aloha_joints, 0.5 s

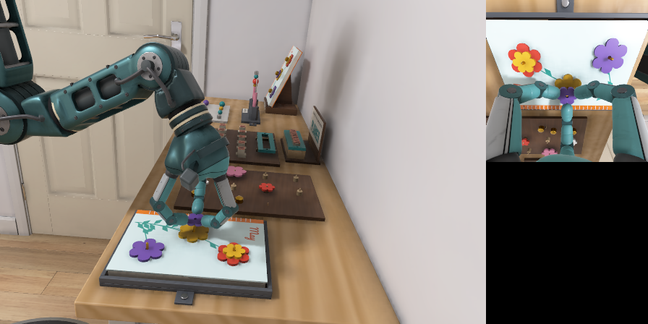R joints 16 2 117 -14 -81 -161, 418 -121 44, 0 0 -100, -79 61 0, 25, tips 0 -21 136, 18 11 137, -17 10 137. Torso joints 684. Camera 407 -625 371, 14 91 -40, 99 -12 9
[0.272, 0.034, 2.041, -0.240, -1.417, -2.805, 0.17, 0.000, -0.021, 0.136, 0.018, 0.011, 0.137, -0.017, 0.010, 0.137, 0.684]

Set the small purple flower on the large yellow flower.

[0.279, 0.017, 2.008, -0.240, -1.366, -2.798, 0.07, 0.000, -0.016, 0.134, 0.013, 0.005, 0.133, -0.012, 0.005, 0.133, 0.684]
